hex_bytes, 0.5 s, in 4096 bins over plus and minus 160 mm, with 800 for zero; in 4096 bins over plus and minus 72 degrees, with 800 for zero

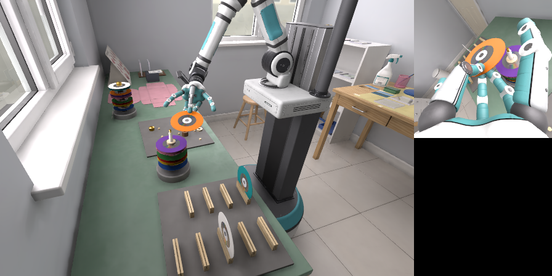R -59 351 732, -10 38 -92, 0 93 38, 0, tips 0 -8 146, 89 -29 145, 6 5 146, -5 4 150, -89 -29 145. Base. Camera 606, 1 54 84, 100 -2 0

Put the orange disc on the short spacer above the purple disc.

80E81B7BD8227FA828FFF800800800800800800800800800800800800800800800800800800
